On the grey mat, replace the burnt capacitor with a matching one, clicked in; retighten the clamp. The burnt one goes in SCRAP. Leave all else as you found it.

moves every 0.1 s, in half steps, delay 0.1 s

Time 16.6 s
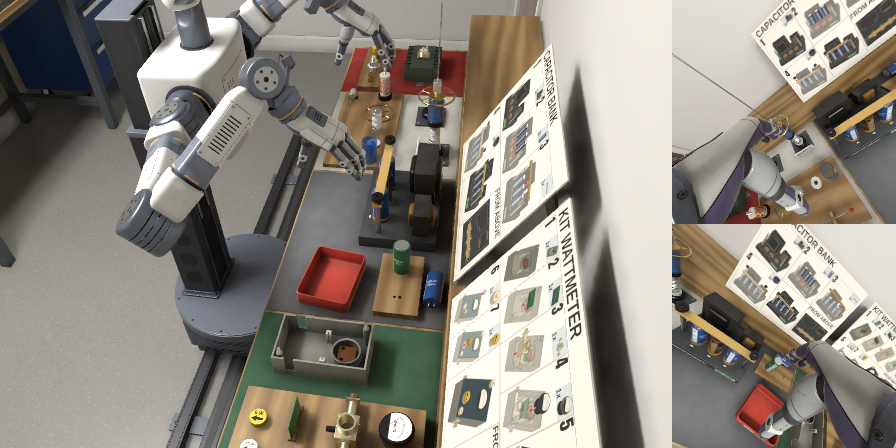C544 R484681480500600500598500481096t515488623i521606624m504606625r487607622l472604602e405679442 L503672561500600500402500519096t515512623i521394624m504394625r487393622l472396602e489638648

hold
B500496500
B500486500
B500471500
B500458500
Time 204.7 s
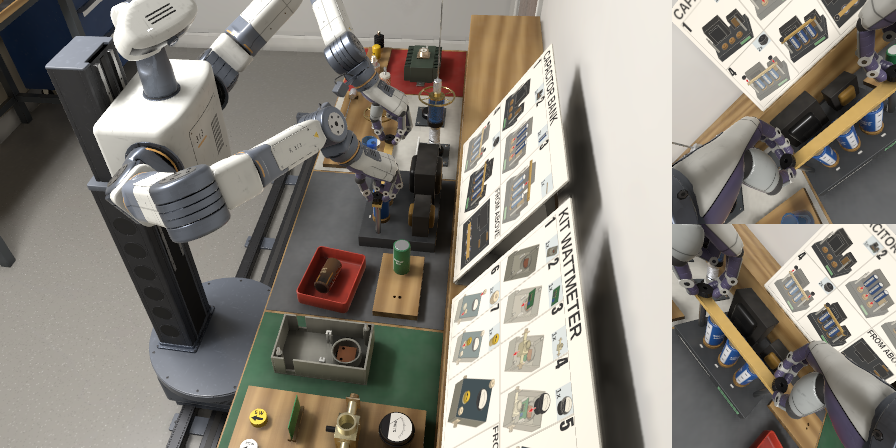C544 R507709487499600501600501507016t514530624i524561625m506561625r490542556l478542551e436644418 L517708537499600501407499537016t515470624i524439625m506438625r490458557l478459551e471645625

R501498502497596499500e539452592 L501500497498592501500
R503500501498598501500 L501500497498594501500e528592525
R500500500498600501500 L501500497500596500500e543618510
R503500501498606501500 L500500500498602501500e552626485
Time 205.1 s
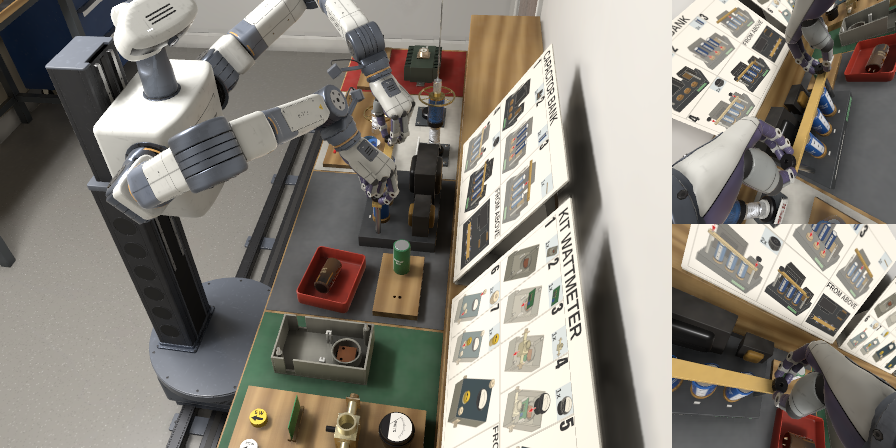C544 R507709487499600501582501443016t514530624i524561625m506561625r490543556l478542551e443635434 L517708537500600501448499585016t515471624i524441625m506439625r490458556l478459551e473658634

R503498501498614501500e551506588 L500500500499610503500
R501498502498600501500t505516495r500501500 L500500500498598501500e544558450
R501500502497560502500 L499500498498560501500
L499500498
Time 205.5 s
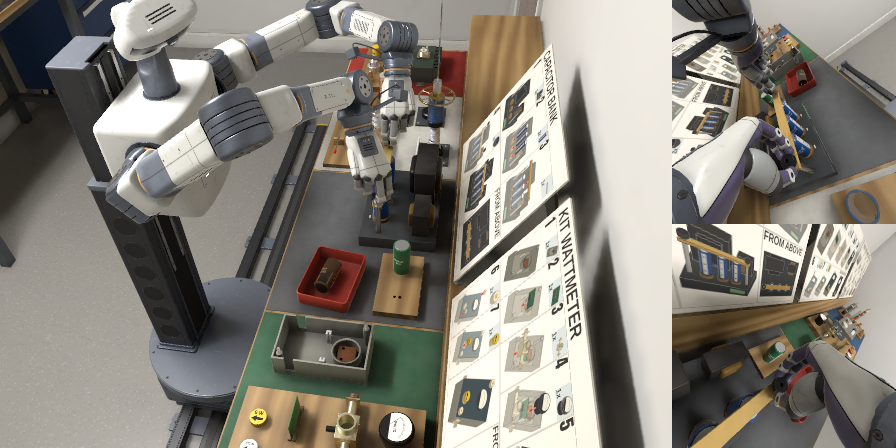C544 R507709487500600501524501403016t514530624i524561625m506561625r490543556l478542551e451635450 L517708537500600500515500599016t517471624i524440625m506440625r490458556l478459551e482677628

R500498500
hold
Rt504513496i498493498m500494498 Lt499486496i498505498m500504498r500499499l500499500
R503500501500498500500t502505499i499497499m500498499 L499500498502498499500t500495499i499502500m500502500
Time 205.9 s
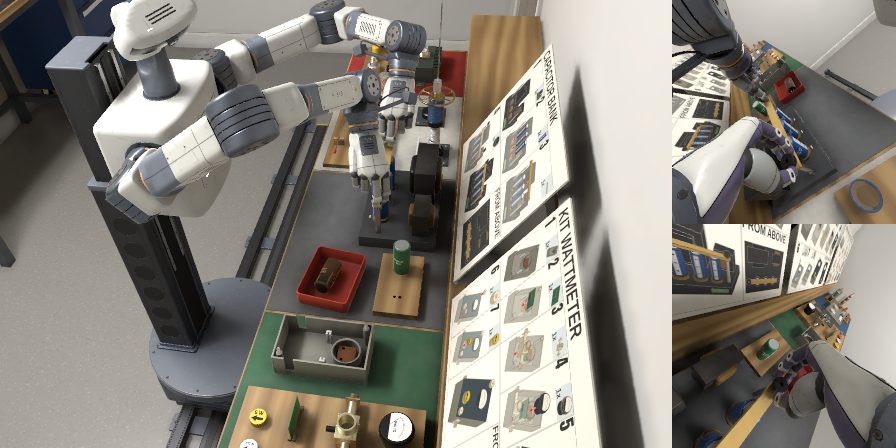C544 R507709487499600500515501401016t514530624i524561625m506561625r490543556l478542551e452635452 L517708537500600500524501597016t517471624i524440625m506440625r490458556l478459551e484679627

R503500501500494500500t500499500i500501500m500501500 L499500498502496499500t500501500i500499500m500499500r500501500l500501500
R503500501500490500500t500497500i500503500m500503500 L500500500500492500500t500503500i501497500m500497500r500501500l500501500
R501500502498482501500t500495500i500505500m500505500 L500500500500484500500t500504500i501495500m500495500
R500500500498452501500t501494500i500507500m500507500r500500503l500499501 L501502502500452500500t499505500i500491500m500492500r500501504l501501502
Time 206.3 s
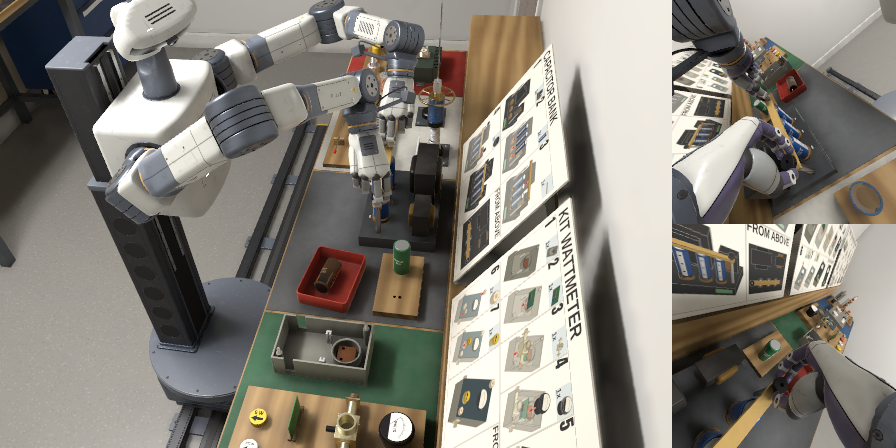C544 R507709487500600501519501402021t514528624i524563626m506564625r490543556l478542551e452635452 L517708537500600500521500598021t517474624i525438626m506438625r490459556l478459551e483678627

R500498500500416500500t501497500r500498506l501498505 L501500502501418502500i499494500l501501505e467464541
R497498499500396500500i500503500m500503500r500499504l500498504 L497498499500400500500t499500500r500501507
R496498498500394500500r500498505l501498506e456510412 L496496498500398500500
R499500498500396500500r500499504 L499500498500400500500r500500504l500500502
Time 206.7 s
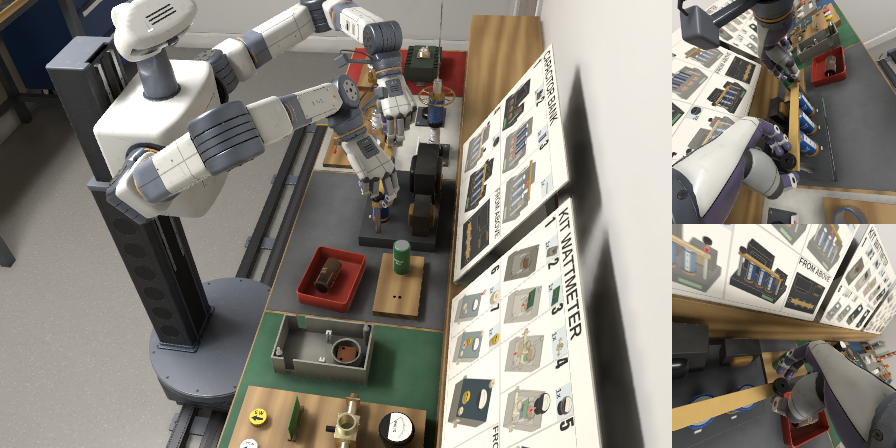C544 R507709488499600500569500427031t515524624i524569626m506570625r490542561l478540555e447635441 L516708537500600500466499594031t516477624i524431626m506431625r490460562l478461556e478673633

R502500499500398500500r500498503l501500504 L503502501500400500500r500500502l500500502
R500502500500398500500r500500502l500500502e459544409 L502502499500400500500r500500502e503446472
R500500500502400499500r500500502 L499498498499402498500r500500502l500500502e508438454
R499500498502402499500 L499498498502404499500
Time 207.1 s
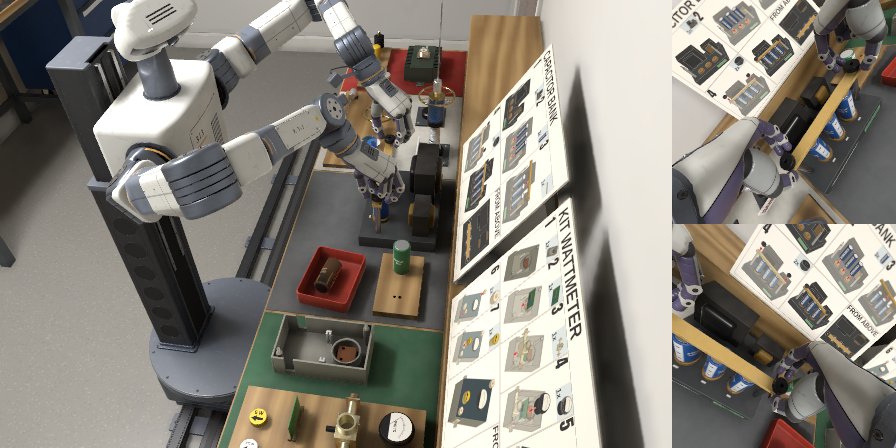C544 R507708488499600499599501490030t515524624i524569626m506570625r490540565l479539559e439641423 L517709537499600500414499552030t516476624i524431626m506431625r490460565l478461558e476664633

R499502498501404502500 L500500500502406499500l501500501
R502502499501406502500 L502502499501408502500e522456421
R504502499503406501500 L503502501501410502500
R502500499502408499500 L500500500503410501500
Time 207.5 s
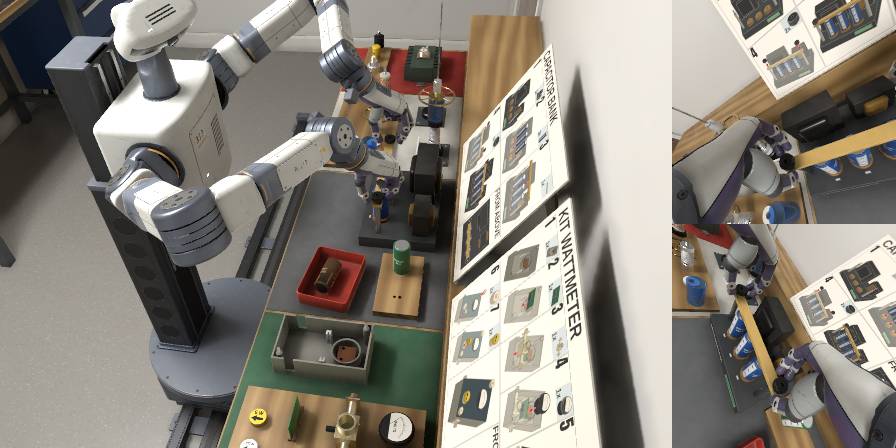C544 R507709488499600499585501553030t515524624i524569626m506570625r490540566l478539559e435653411 L517709537500600499400500490030t516476624i524431626m506431625r490460566l479461559e480654620

R502500499500406500500 L497500499503408501500e521476412
R502500499501404502500 L499500498501406502500e506460407
R501502502501396502500 L500502500501398502500e488438398
R500502500500384500500 L500500500501388502500e480438389
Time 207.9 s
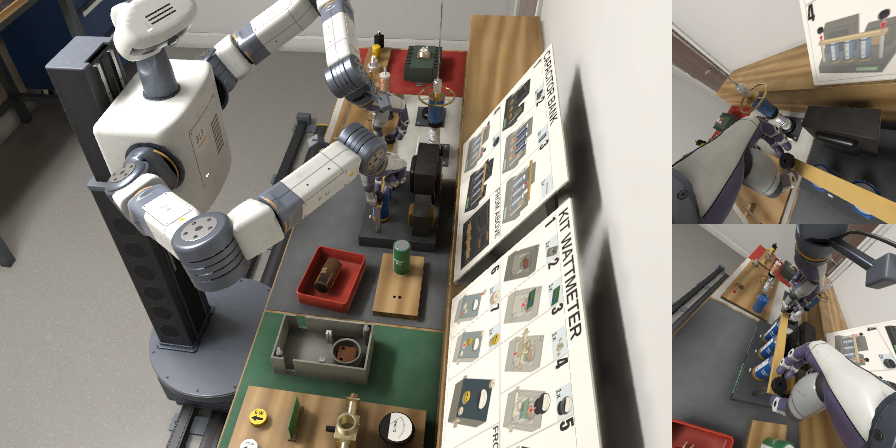C544 R507708487500600499535501594030t515524624i524569626m506570625r490540566l478539559e440665409 L517709537500600499426499433030t516476624i524431626m506431625r490460566l479461559e483648603

R500500500500374500500 L499498498501378502500e481454391
R501500502501370502500 L500498500500376500500
R502500503501384502500 L501500502500390500500e506512441
R502500503498408501500 L501502502501412502500
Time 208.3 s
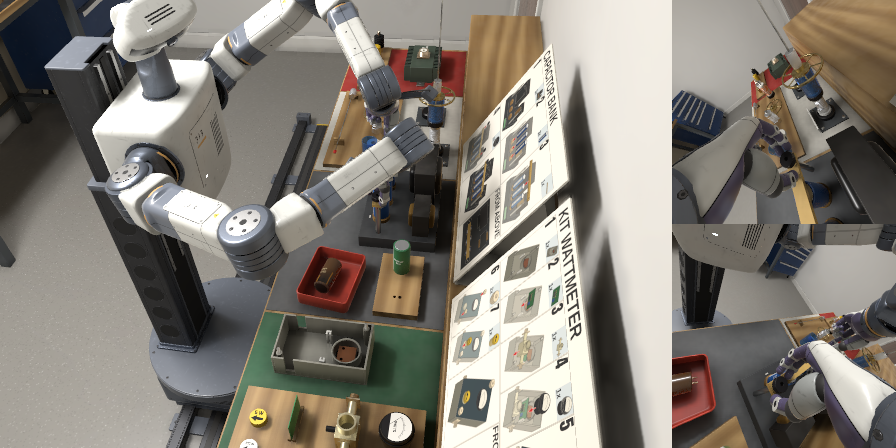C544 R507708487501600501452500588030t515524624i524569626m506570625r490540566l478539559e454672421 L517708537501600499500499400030t516476624i524431626m506431625r490460566l479461559e480639583

R498500501497426499500 L498500501501428502500e499502465
R497500499497434499500 L497500499501438502500e473470444
R499500498498450501500 L499498498500454500500e463460443
R500500500498476501500 L501498497499476498500
